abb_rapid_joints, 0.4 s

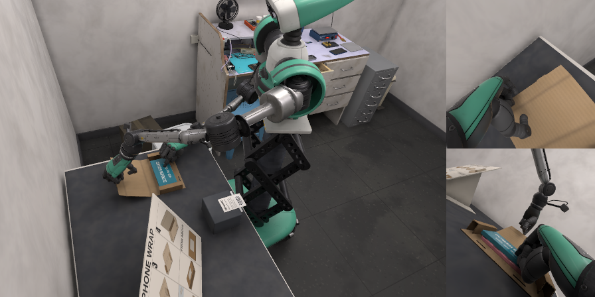R joints 14 0 -44 72 -45 9 53, 471 177 28, 49 56 -67, 44 50 75, 0, tips 21 44 80, 17 48 125, 6 43 75, -10 41 66, -22 38 59. L joints 83 38 -107 62 70 -49 60, 622 285 61, -15 -8 -99, -92 -35 17, 30, tips 16 -17 107, 16 -79 107, 7 -44 74, -10 -40 66, -21 -40 59. Torso joints 347. Base. Camera 336 1066 995, -8 -72 -69, -100 3 9
T_ROB_R: MoveAbsJ [13.5,0.2,-43.5,71.6,-45.1,8.8,52.6], vmax, fine, tool0;
T_ROB_R: g_MoveTo 0.0;
T_ROB_R: Set_thumb [20.8,44.2,80.1];
T_ROB_R: Set_index [17.0,48.4,124.7];
T_ROB_R: Set_middle [6.3,43.2,74.6];
T_ROB_R: Set_ring [-9.8,40.5,66.0];
T_ROB_R: Set_little [-22.1,38.3,59.4];
T_ROB_L: MoveAbsJ [83.0,37.7,-107.5,62.4,69.7,-48.6,59.7], vmax, fine, tool0;
T_ROB_L: g_MoveTo 29.7;
T_ROB_L: Set_thumb [16.1,-16.8,106.6];
T_ROB_L: Set_index [15.8,-79.0,107.3];
T_ROB_L: Set_middle [6.7,-44.0,73.9];
T_ROB_L: Set_ring [-9.9,-40.2,66.4];
T_ROB_L: Set_little [-21.3,-39.5,59.2];
Set_torso [347.0];
Set_base [0.0,0.0,0.0];

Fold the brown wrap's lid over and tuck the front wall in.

T_ROB_R: MoveAbsJ [13.5,0.0,-43.3,70.5,-45.2,8.9,52.4], vmax, fine, tool0;
T_ROB_R: Set_thumb [20.8,44.3,80.1];
T_ROB_R: Set_index [19.0,35.5,119.7];
T_ROB_R: Set_middle [6.3,43.2,74.5];
T_ROB_R: Set_ring [-9.8,40.5,65.9];
T_ROB_R: Set_little [-21.4,38.7,59.4];
T_ROB_L: MoveAbsJ [89.1,44.5,-108.6,77.1,70.5,-55.8,63.7], vmax, fine, tool0;
T_ROB_L: g_MoveTo 24.3;
T_ROB_L: Set_thumb [16.3,-16.6,106.6];
T_ROB_L: Set_index [17.7,-68.0,104.9];
T_ROB_L: Set_middle [6.7,-44.0,74.0];
T_ROB_L: Set_ring [-10.1,-40.5,65.7];
T_ROB_L: Set_little [-21.1,-39.6,59.1];
Set_base [-0.1,-0.1,0.0];
